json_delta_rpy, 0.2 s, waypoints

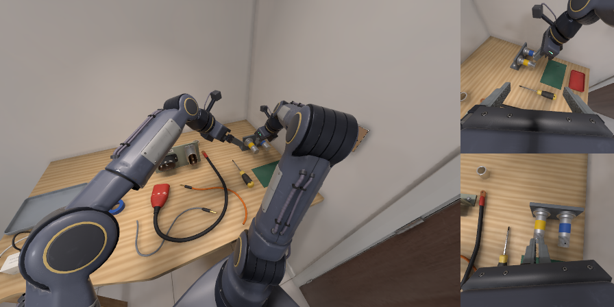R 350 -596 132, 46 -9 -88, -19 -98 0, 5. L 364 -401 257, -8 -71 -70, -99 10 0, 110. Camera 30 -63 594, 52 -53 -67, -72 -70 0

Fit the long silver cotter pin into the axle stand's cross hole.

{"right": {"position": {"x": -0.4, "y": -0.4, "z": -22.7}}, "left": {"position": {"x": 0.2, "y": -0.2, "z": 0.3}, "rotation": {"roll": 0.0, "pitch": 0.3, "yaw": 0.1}}}
